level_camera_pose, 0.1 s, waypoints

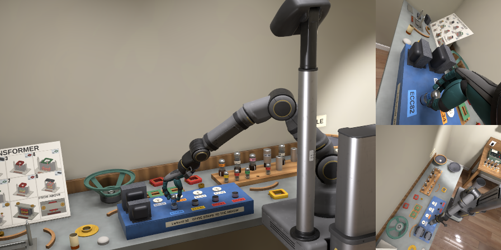R -91 689 1464, -2 100 1, -90 -2 44, 25, tips 12 18 105, 18 55 106, 3 56 106. Base. Camera 793, -2 28 96, 100 5 0
R477672616498600501410498544025t500500500i500500500m500500500 B500500500

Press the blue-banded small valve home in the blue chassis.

R477668616498600501410497544032t500498500i500507499m500505499
